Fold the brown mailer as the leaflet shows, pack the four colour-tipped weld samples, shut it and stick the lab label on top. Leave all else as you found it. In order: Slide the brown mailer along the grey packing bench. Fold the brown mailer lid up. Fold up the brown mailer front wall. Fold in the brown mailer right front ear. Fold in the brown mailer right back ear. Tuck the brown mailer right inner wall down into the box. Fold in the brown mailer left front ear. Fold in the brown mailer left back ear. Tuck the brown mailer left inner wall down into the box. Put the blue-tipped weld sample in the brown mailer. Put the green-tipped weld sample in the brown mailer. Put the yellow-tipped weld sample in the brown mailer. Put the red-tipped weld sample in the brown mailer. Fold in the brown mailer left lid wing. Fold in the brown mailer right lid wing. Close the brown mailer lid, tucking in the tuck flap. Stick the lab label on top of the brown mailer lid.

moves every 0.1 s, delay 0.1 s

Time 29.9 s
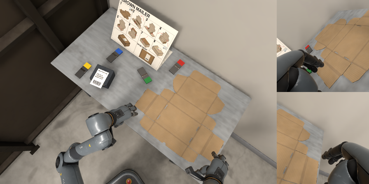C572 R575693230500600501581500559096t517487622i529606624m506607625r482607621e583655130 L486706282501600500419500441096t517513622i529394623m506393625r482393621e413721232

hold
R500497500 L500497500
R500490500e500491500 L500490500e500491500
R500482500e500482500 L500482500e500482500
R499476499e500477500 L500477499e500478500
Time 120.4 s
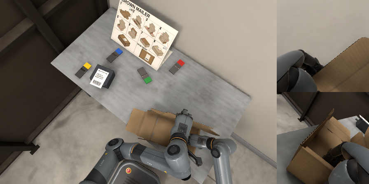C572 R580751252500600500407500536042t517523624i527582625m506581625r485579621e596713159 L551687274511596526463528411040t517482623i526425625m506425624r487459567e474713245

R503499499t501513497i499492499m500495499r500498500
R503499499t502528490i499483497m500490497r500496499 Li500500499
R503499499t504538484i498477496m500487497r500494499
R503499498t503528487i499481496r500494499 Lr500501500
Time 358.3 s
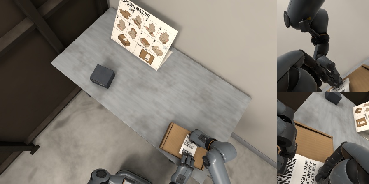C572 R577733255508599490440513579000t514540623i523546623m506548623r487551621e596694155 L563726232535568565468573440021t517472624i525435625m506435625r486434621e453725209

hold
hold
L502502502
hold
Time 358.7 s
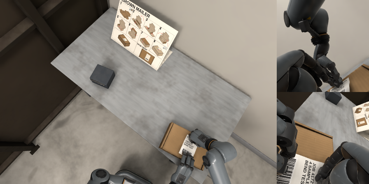C572 R577733255508599490440513579000t514540623i523546623m506548623r487551621e596694155 L563727232535568565468573440021t517472624i525435625m506435625r486434621e453725209

L502501502
hold
hold
L489504494t500496500i500504500m500505500r500504500e491502501
R503508499 L478507487t500494500i499505500m500506500r500505500e481505499
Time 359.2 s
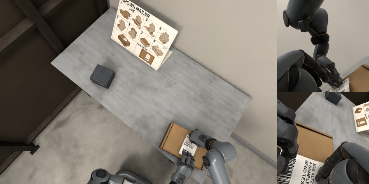C572 R577733255508599490440513579000t514540623i523546623m506548623r487551621e596694155 L562727231535568565468573440019t517471624i525435625m506436625r486435621e451726210

L473510486i499505500m500506500r500505500e476506496
R502508500 L474513490t500495500i499506500m500506500r500505500e476504496
L476519496t500495500i499506500m500506500r500505500e475503498
L478522503t500495500i499506500m500506500r500505500e476501500
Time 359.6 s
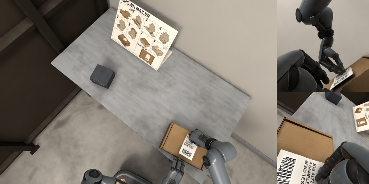C572 R577733255508599489440514579000t514540623i523546623m506548623r487551621e596694155 L550732226535568565468573440004t517464624i524443625m506444625r486442621e440728209

L482522506t500494500i499506500m500505500r500505500e479500501
L486521508t500496499i500503499m500502499r500505500e483499501
L493518509t502483494i499511496m500506497e490499501
Rt504510497i500498499m500499500 L498515509t503475489i499515493m500508496e496499501
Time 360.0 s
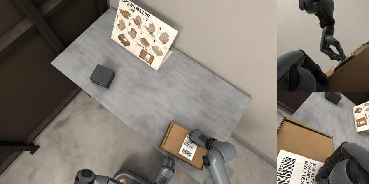C572 R577733255508599489440514579000t514540623i523546623m506548623r487551621e596694155 L544741229535568565468573440000t517458623i524448625m506449624r487448621e433727209

Rt502502500i500503501m500502501 L501513509t503477490e499499501
Rt502502499i500504501 L502511508t502486494i499510496m500504498e500499501
L501507506t501496498i500504498m500501499e500499501
Rt502510497i500500499m500500501 L501502503t501500499i500502499m500499500
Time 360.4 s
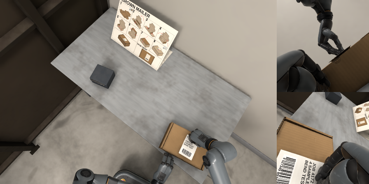C572 R577733255508599489440514579000t515538623i524547623m506549623r487551621e596694155 L544745232535568565468573440000t516457623i524448625m506449624r487448621e433727210

Rt503517494i500496498m500498499
Rt504518493i500494498m500498499 Li500502500
Lm500501500
Rt504517494
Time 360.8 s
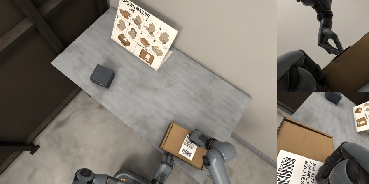C572 R577733255508599489440514579000t514540622i523547623m506549623r487551621e596694155 L544745232534568565468573440000t516459623i524448625m506449624r487448621e433727210

Rm500497499
L501501500
Li500502499
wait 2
R501507497
R498506492
R496506488
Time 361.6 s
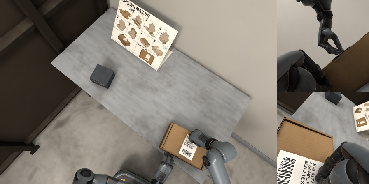C572 R577733254509599489440514579000t514541623i523547623m506549623r487551621e596694154 L544745232534568565468573440000t516459623i524448625m506449624r487448621e433727210

R494505486
R494504487
R494504487
R494503487
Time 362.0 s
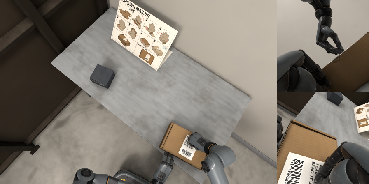C572 R574733250509599489440514579000t514541623i524547623m506549624r487551621e598695149 L544745232534568565468573440000t516459623i524448625m506449624r487448621e433727210

R493503487
R494502488t503509497i500497499m500499500
R494502488t502501500i500502501m500501501
R493503488
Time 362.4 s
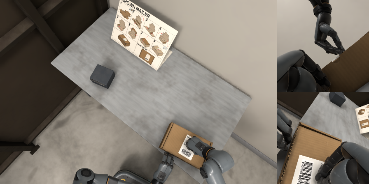C572 R572733245509599489441514579000t515541623i524548624m506550624r487551621e599696145 L544745232534568565468573440000t516459623i524448625m506449624r487448621e433727210

R493503488m500501500
R494503487
R494503487t501502499i500502500
R495503490
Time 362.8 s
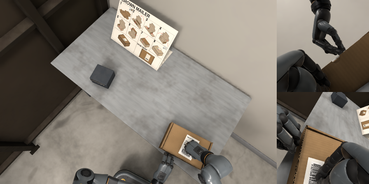C572 R569734240509599489440514579000t515539623i524549624m506551624r487551621e600697141 L544745232534568565468573440000t516459623i524448625m506449624r487448621e433727210

R498502495
hold
Rm500499500
hold
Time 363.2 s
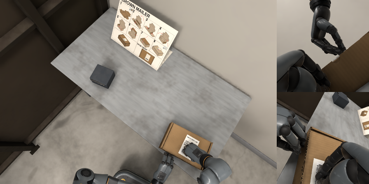C572 R568734238509599489440514579000t515539623i524550624m506550624r487551621e600697140 L544745232534568565468573440000t516459623i524448625m506449624r487448621e433727210

R500500500500500500500
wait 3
Rt501501499i500502500m500501500r500501500 L495494493t500499500i500501500r500499500
R500499500t501494500i501509502m500508501r499508501 L491488486t500506501i501493501m500492501r499492501
R501491499t501485501i501516502m500518501r498517501 L487482487t500517501i501486501m500480502r498482501
R503482498t501481501i502517501m500520500r498520500 L484477492t500520500i502480500m500480500r498480500
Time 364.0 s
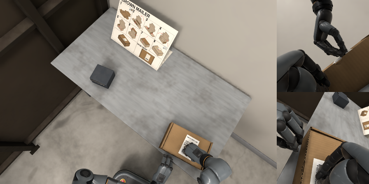C572 R568733238509599489440514579002t516536623i524555625m506555624r487556621e600696140 L541742228535568564468573440001t516462623i524444625m506445625r487443622e430727209

R507476496i502516500m500515500r499513499 L481471499t500515500m500486499r499487499e485495505
R513474493r499507499 L479466503e484492508
R520472490t500498500r500502500 L479464506i500498499e484491508
R525471488i500501499 L478463507500499500500e484491507
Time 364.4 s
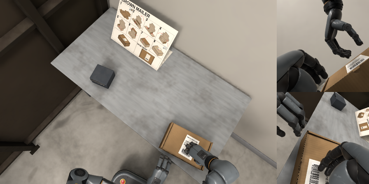C572 R573723236509599489440514579037t516520623i526573625m506573625r485573621e603692138 L533728228535568564468573440036t516479623i526427625m506427625r485427621e423724211

R528472486499500500500 L478463507e485491507
R529472485 L480465506t501500500e486491506
R529471486 L487478504e492495504
R527473487
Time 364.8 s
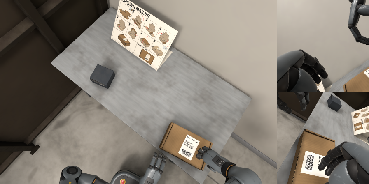C572 R585710229509599489440514579037t516520624i526573624m506573625r485573621e606685132 L524713231534568564468573439037t517480623i526427624m506427624r485427621e417721214

R517484492 L500499500
hold
R500500500
hold
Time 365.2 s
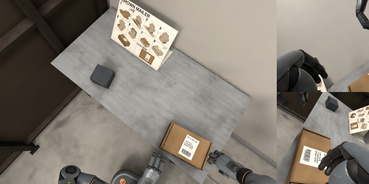C572 R591704226508599489440514579037t516520624i526573624m506573625r485573621e607683131 L524713231534568565468573440037t517480623i526427624m506427624r485427621e417721214

hold
hold
hold
L499499499
